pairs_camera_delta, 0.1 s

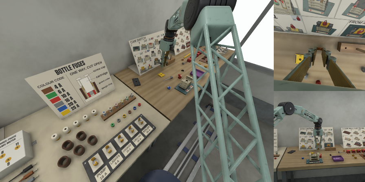R 267 -270 1013, 0 69 73, 79 -44 42, 22. Base. Camera 602, 0 -69 -72

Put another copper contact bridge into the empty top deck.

position x=+23 y=+8 z=-48 rotation rx=-0.3 ry=+8.7 rz=+9.1 grip=-4 | base forward=+0 left=+0 turn_left=+0.0
